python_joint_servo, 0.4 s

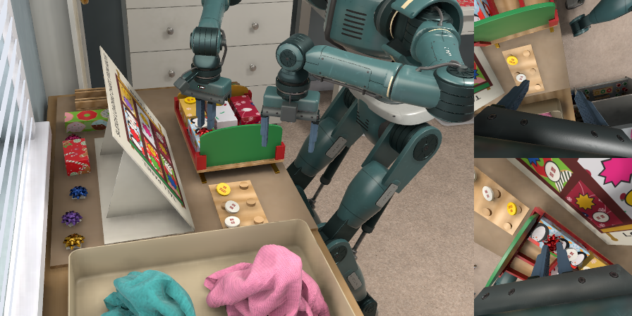R joints 90 -1 -97 63 -86 83 21, 509 57 132, 0 0 -100, 68 -73 0, 15. L joints 92 64 -90 117 -88 92 109, 398 271 180, -2 1 -100, -83 56 2, 90. Torso joints 359. Base. Camera 898 1141 817, -33 -76 -56, -92 38 4
right.servo_j([1.577, -0.024, -1.702, 1.096, -1.506, 1.456, 0.364])
right.gripper.move(0.015)
left.servo_j([1.613, 1.108, -1.572, 2.039, -1.529, 1.612, 1.904])
left.gripper.move(0.090)
torso.move(0.359)
base.move(0.000, 0.000, 0.000)

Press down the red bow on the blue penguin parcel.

right.servo_j([1.559, -0.029, -1.712, 1.086, -1.516, 1.440, 0.360])
left.servo_j([1.612, 1.107, -1.572, 2.037, -1.529, 1.612, 1.903])
